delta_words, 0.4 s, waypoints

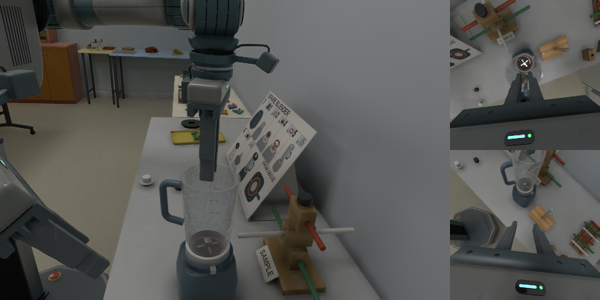R -156 277 277, 34 87 37, 73 0 -68, 44. L -14 251 461, 0 100 1, -13 1 -99, 18. Base. Camera 550, 3 42 91, 100 -6 0

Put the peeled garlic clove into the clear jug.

R right 0 L down 97 tipaway 0 close 2 B500500500
